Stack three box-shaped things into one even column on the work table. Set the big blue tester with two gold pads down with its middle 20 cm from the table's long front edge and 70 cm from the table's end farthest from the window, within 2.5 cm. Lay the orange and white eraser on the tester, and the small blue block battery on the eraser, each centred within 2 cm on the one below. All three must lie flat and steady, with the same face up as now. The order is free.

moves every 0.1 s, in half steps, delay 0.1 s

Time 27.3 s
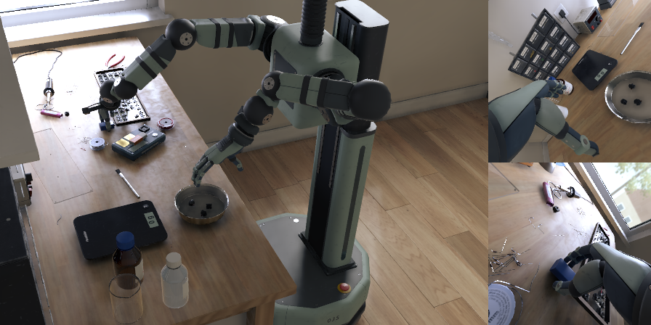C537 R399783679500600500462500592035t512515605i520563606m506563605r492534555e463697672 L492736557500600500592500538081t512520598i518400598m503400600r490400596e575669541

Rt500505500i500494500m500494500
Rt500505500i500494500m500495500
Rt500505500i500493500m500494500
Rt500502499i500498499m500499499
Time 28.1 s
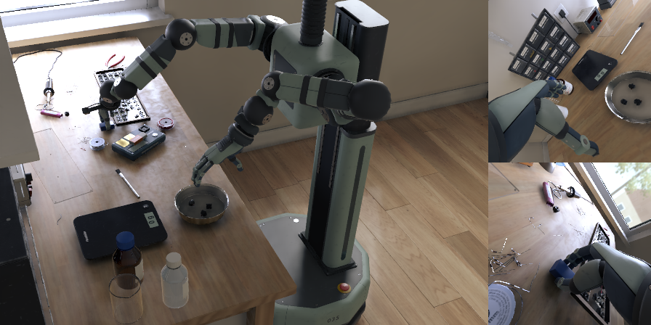C537 R398783679500600500462500592023t512521605i520556605m505557605r492534554e463697672 L492736557500600500592500538081t512520598i518400598m503400600r490400596e575669541

R503468503t501512497i499493498m500494498r500500498
R510444495500494500500r500500498
R522428484500486500500r500500498
R540434469500476500500
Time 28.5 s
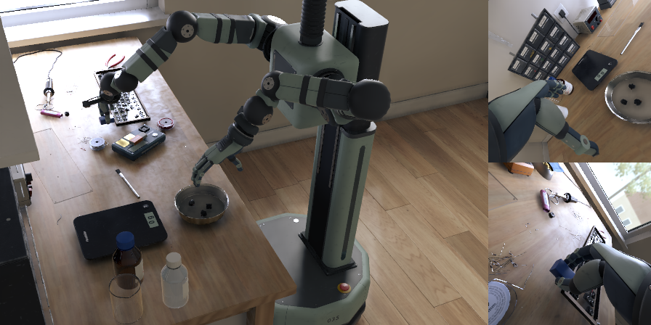C537 R400774678500600500459500591022t513522604i520556605m505557605r492534551e465691672 L492736557500600500592500538081t512520598i518400598m503400600r490400596e575669541

R560456450500466500500r500500498
R570478439500460500500
R574492436498458499500
R573498437499460497500r500501498
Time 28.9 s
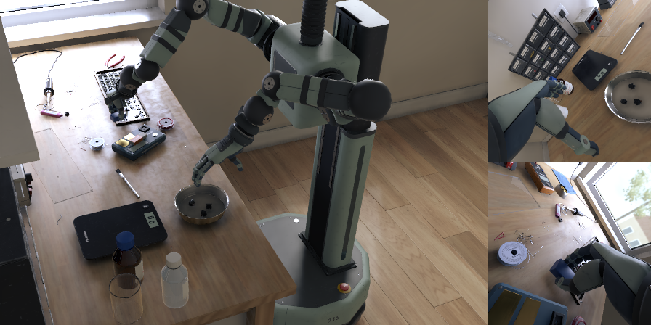C537 R413766666500600500436500577022t513522604i520556605m505556605r492534549e472674673 L493736557500600500592500538081t512520598i518400598m503400600r490400596e575669541

R570502441500464500500
R558504450500472500500
R540506467500484500500
R522506484498492499500t500512497r500501499
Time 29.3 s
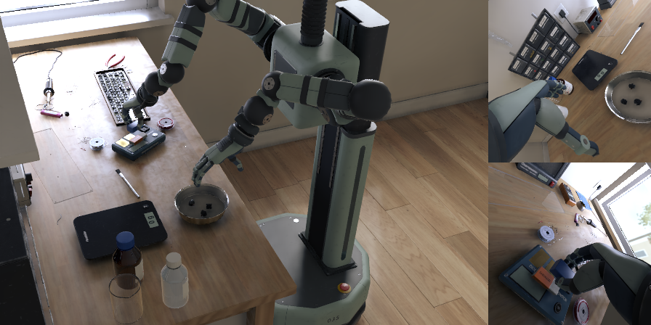C537 R427767654500600500419500559022t513522604i520556605m505556605r492535548e479667670 L493736557500600500592500538081t512520598i518400598m503400600r490400596e575669541

hold
R501500503
hold
hold
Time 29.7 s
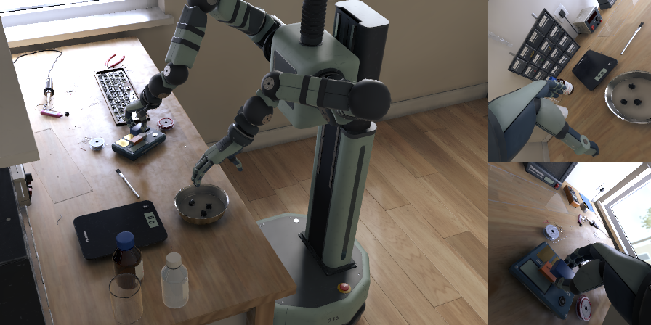C537 R428768653500600499418501557022t512522604i520556605m505557605r492536547e479667669 L492736557500600500592500538081t512520598i518400598m503400600r490400596e575669541

R501504503
R501512503
R501518504
R499520504
R499516502
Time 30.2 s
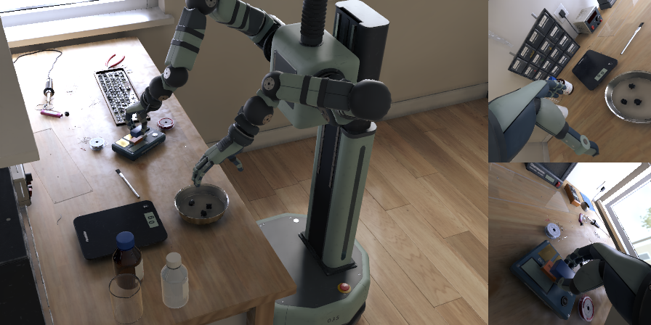C537 R428770653500600499418501557022t512522604i520556605m505557605r492536547e478668668 L492736557500600500592500538081t512520598i518400598m503400600r490400596e575669541

R501510503
hold
hold
hold
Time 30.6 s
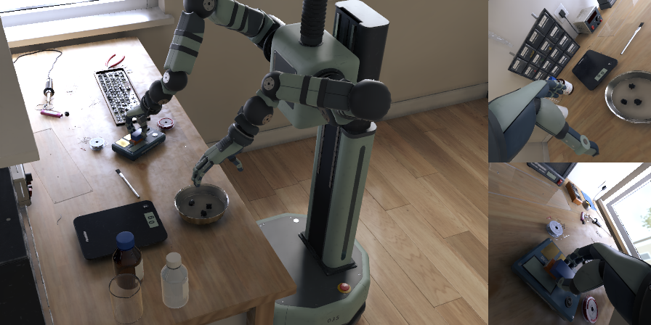C537 R428773653500600500418500557022t512522604i520556605m505557605r492536547e477670667 L492736557500600500592500538081t512520598i518400598m503400600r490400596e575669541

Rt500506499i500497499m500497499
Rt501500500i500499500m500499500
Rt500499500i500501500m500501500
Rm500501500
Rt500499500i500501500m500502500
Ri500502500
Rt500495500i500505500m500505500
Rt500492500i500508500m500508500r500499504
Rt500490500i500511500m500511500r500498506
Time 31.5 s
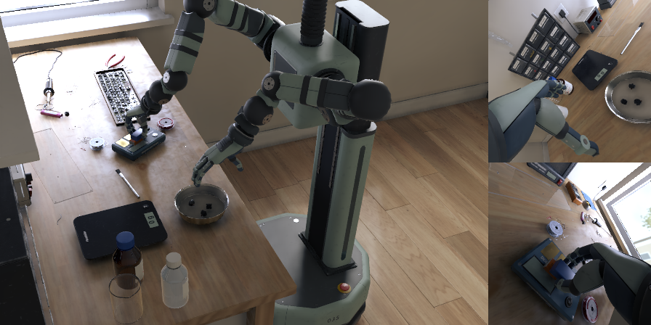C537 R428773653500600499418501557030t512518604i520560605m505561605r492536547e477670667 L492736557500600500592500538081t512520598i518400598m503400600r490400596e575669541

Rt501491500i500510500m500510500r500498507
hold
Rr500500503
hold
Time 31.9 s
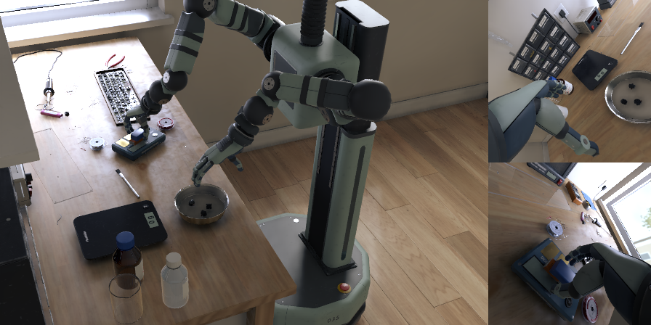C537 R428773653500600499418501557051t513508605i520571605m505572605r492534554e477670667 L492736557500600500592500538081t512520598i518400598m503400600r490400596e575669541

Rt500499500
R501488503r500500501
R501470503
R504448506
R508428513
